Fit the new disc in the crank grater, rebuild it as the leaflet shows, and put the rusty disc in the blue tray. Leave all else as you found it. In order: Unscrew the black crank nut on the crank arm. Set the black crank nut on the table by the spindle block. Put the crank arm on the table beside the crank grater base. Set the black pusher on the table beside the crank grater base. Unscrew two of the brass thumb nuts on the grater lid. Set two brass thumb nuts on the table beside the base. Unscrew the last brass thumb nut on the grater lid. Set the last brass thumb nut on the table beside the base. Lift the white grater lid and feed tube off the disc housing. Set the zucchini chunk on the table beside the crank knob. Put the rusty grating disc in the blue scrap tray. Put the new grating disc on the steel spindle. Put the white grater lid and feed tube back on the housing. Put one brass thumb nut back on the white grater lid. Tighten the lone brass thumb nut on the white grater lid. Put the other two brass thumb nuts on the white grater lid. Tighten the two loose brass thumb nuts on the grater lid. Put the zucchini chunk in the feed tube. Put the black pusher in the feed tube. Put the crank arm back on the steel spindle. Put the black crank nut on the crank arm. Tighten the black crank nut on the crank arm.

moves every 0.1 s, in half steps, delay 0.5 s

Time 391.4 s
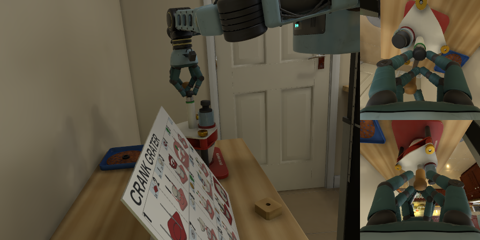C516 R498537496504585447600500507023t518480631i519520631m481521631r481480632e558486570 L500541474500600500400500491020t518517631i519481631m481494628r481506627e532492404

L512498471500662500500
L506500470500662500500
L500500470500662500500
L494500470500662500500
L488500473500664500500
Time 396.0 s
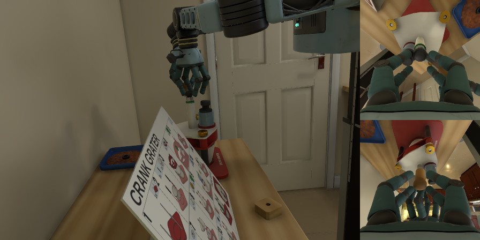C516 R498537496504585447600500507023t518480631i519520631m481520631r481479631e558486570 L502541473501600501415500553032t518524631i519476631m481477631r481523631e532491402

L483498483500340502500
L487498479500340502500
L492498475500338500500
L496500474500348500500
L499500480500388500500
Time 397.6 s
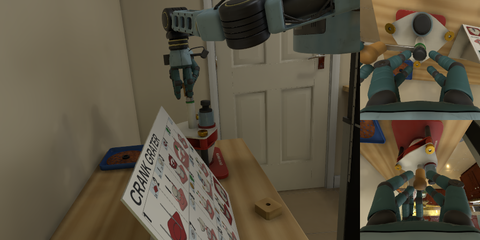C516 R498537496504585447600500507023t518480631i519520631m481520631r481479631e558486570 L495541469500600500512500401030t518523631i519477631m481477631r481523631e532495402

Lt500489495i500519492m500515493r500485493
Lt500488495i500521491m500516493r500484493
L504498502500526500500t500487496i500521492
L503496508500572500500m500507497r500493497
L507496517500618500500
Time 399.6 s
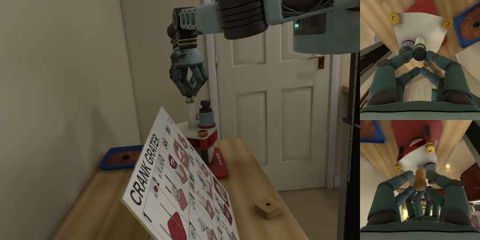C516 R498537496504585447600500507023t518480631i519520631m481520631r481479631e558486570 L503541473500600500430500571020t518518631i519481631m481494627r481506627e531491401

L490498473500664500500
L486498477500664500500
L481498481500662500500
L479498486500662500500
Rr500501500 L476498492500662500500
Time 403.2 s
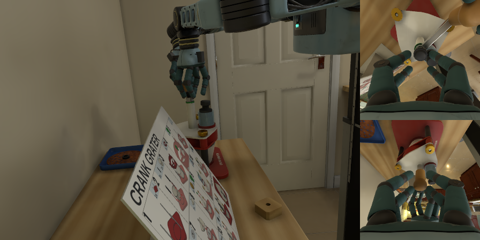C516 R498537496504585447600500507023t518480631i519520631m481520631r481480631e558486570 L504541467500600500549500587033t518525631i519476631m481476631r481524631e531488395

L487498517500340500500
L483500513500340500500
L481500509500340502500
L480498503500340502500
L478498496500340502500
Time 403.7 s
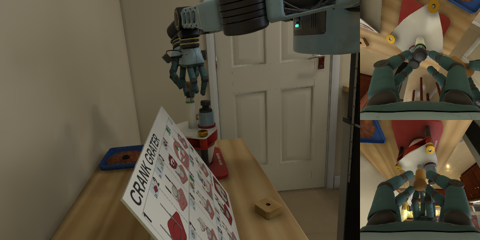C516 R498537496504585447600500507023t518480631i519520631m481520631r481480631e558486570 L504541472501600500445500584033t518525631i519476631m481476631r481524631e531490400

L479498490500340500500
L479500486500340500500
L483500483500340500500
L487500479500340500500
L492498475500340500500
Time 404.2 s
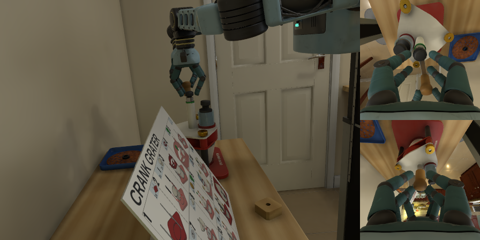C516 R498537496504585447600500507023t518480631i519520631m481520631r481480631e558486570 L500541474500600500400500490033t518525631i519476631m481476631r481524631e532492404

L494498474500346500500
L499498480500388500500
L501498488500434500500
hold
hold
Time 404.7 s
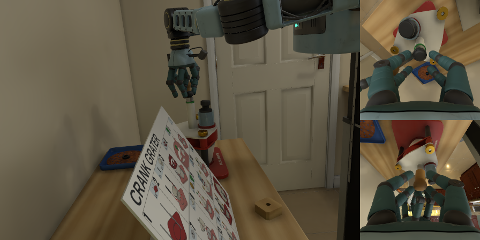C516 R498537496504585447600500507023t518480631i519520631m481520631r481480631e558486570 L496541471500600500462500407033t518525631i519476631m481476631r481524631e532493403

hold
hold
Lt500495500i500506500m500504500r500495500
Rr500501499
Lt500495500i500506500m500504500r500495500
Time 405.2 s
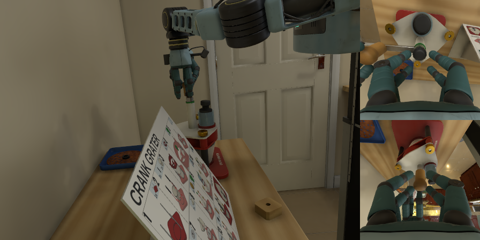C516 R498537496504585447600500507023t518480631i519520631m481520631r481480631e558486570 L495541469500600500512500401033t518525631i519476631m481476631r481524631e532495402

Lt500495500i500501500m500504500r500495500
Lt500499500m500504500r500495500
Lm500504501
Rr500502500 Lt500496499i500507498m500503499r500496499
Lt500491497i500514495m500509496r500490496
Lt500486495i500521492m500515493r500484493
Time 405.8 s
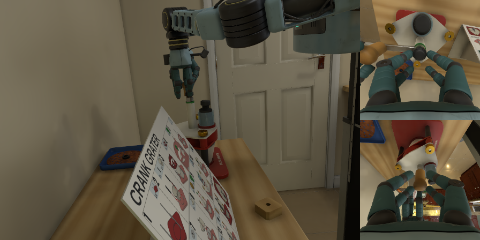C516 R498537496504585447600500507023t518480631i519520631m481520631r481480631e558486570 L495541469500600500512500401024t518520631i519479632m481480631r481519631e532495402

Lt500486495i500521492m500515494r500485493
L504498502500526500500t500486495i500522492
L503498510500574500500
L507498517500620500500
L511498521502648500500e501494518
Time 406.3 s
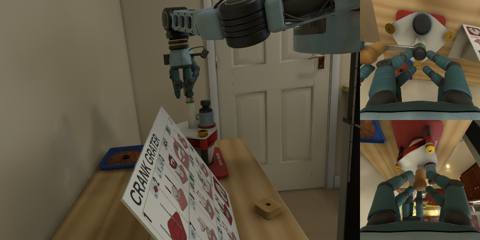C516 R498537496504585447600500507023t518480631i519520631m481520631r481480631e558486570 L495541469500600500512500401022t518518631i519480631m481488629r481510629e532495402

L517498519502658500500
L521498517502662500500
Rm500498500 L525498512500662500500
L528498508500664502500
L528498502500662500500
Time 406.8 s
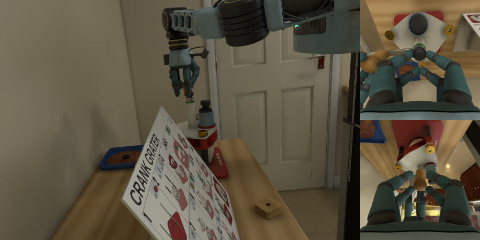C516 R498537496504585447600500507023t518480631i519520631m481520631r481480631e558486570 L496541471500600500472500404020t518517631i519481631m481493627r481505627e532493404

L528500496500664500500
Rr500501500 L529500490500662500500
L525500484500664500500
L521498479500662500500
L518498475500662500500
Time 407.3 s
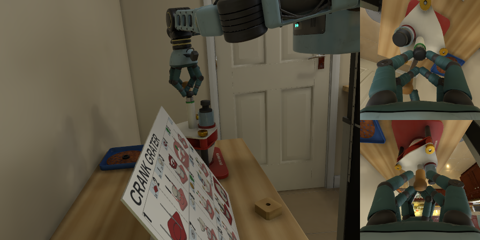C516 R498537496504585447600500507023t518480631i519520631m481520631r481480631e558486570 L499541474500600500402500480020t518518631i519481631m481493627r481505627e532492404

Rr500502500 L512500473500662500500
L508500470500664500500
L502500470500664500500
L496500470500664500500
Rm500498499 L490500473500662500500
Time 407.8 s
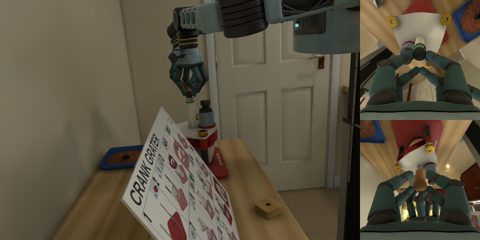C516 R498537496504585447600500507023t518480631i519520631m481520631r481480631e558486570 L504541472500600500439500579020t518518631i519481631m481493627r481505627e531490400

L484500477500662498500
L481500481500662500500
L477500486500662500500
L476500492500664500500
L476500496500664500500
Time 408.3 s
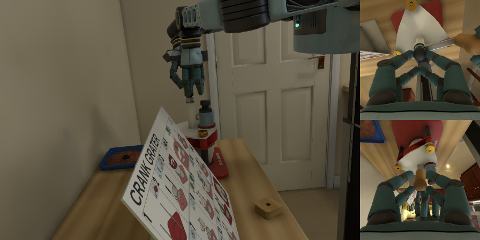C516 R498537496504585447600500507023t518480631i519520631m481520631r481480631e558486570 L505541468500600500543500590020t519518631i519481631m481493627r481505627e531488395

L476500502500664500500
L477500508500664500500
Rm500497499 L483500511500636500500
Rr500501499 L491498507500590500500
hold
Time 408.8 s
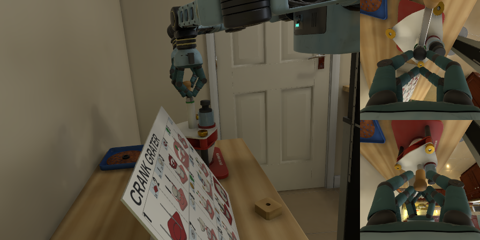C516 R499537496504585447600500507023t518480631i519520631m481520631r481480631e558486570 L500541465500600500600500502020t519518631i519481631m481493627r481505627e531486395

hold
L502500498
Rm500497500
hold
Rr500502500 Lt500489496i500517494m500506497r500494497
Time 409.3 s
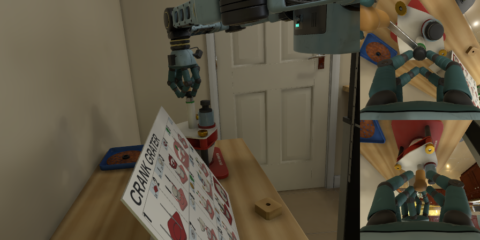C516 R498537496504585447600500507023t518480631i519520631m481521631r481480631e558486570 L497541466500600500566500424020t519518631i519481631m481493627r481505627e531485398

Lt500496499i500506498m500502499r500498499
L502498498500498500500t500501500i500499500m500499500r500501500
Rm500496499 L502498498500496502500t500503500i500497500m500497500r500503500
Rr500503499 L502500496500494502500t500505500i500495500m500495500r500505500
L502500496500490500500t500507500i500494500m500489502r500513502
L504500494500480500500t500504500i500498500m500488503r500513503
L509498493500442500500t500501500m500490503r500511503
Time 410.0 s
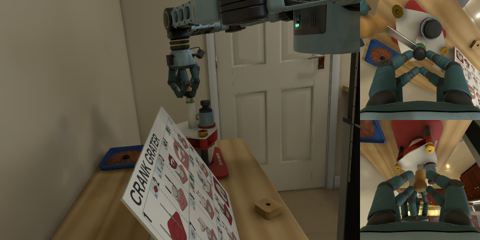C516 R498537496504585447600500507023t518480631i519520631m481520631r481479631e558486570 L496541466500600500560500420022t519518631i519480632m481493627r481506627e531485398

L515498489500402500500m500493502r500507502e501512488
L521498487500368500500t500499500i500501499
L525500490500354500500
L526500494500348500500r500502500
Rr500504499 L526500500500348500500
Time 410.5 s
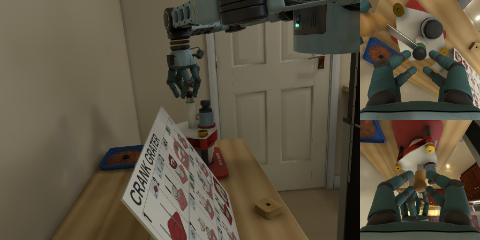C516 R498537496504585447600500507023t518480631i519520631m481520631r481479631e558486570 L497541466500600500566500425034t519525631i519475632m481482630r481518630e531485397

L526498504500346500500
L524498508500346500500
L521498514500346500500
L517500517500346500500
L513500521500346500500
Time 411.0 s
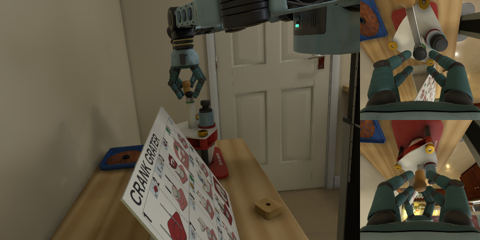C516 R498537496504585447600500507023t518480631i519520631m481520631r481479631e558486570 L500541465500600500600500504032t519524631i519476631m481477631r481523631e531487394

L509500521500346500500
Rr500505499 L504498522500346500500
L500498522500346500500e502512528
L495498520500346500500e502514530
L491500517500346502500
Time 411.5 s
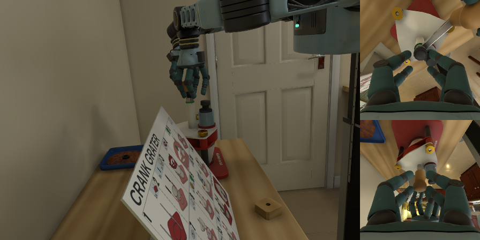C516 R498537496504585447600500507023t518480631i519520631m481520631r481479631e558486570 L504541467501600500547500588032t519524631i519476631m481477631r481524631e531488396

L485500515500348502500
Rm500497499 L483500511500348500500
L479498507500346500500
L480498503500346500500
L478498496500346500500
